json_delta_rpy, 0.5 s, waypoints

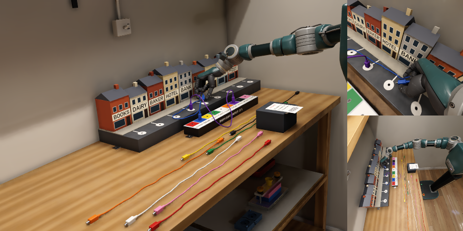R 767 -170 68, 0 37 -93, 95 28 11, 12, tips 15 28 124, 15 66 126, 6 43 74, -10 40 66, -22 39 60. Base. Camera -220 1153 550, 62 -71 -32, -77 -64 -8

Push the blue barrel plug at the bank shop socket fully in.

{"arm": {"position": {"x": -4.1, "y": -1.6, "z": -0.1}, "rotation": {"roll": 0.5, "pitch": 0.3, "yaw": 0.6}, "grip": 0.02, "thumb": {"thumb_x": -0.1, "thumb_y": 2.7, "thumb_z": 0.0}, "index": {"index_x": 1.7, "index_y": -13.4, "index_z": -0.7}, "middle": {"middle_x": -0.1, "middle_y": -0.3, "middle_z": -0.1}, "ring": {"ring_x": -0.1, "ring_y": -0.5, "ring_z": -1.5}, "little": {"little_x": 0.2, "little_y": -0.1, "little_z": 0.1}}, "base": {"forward": 0.1, "left": 0.8, "turn_left": 0.0}}
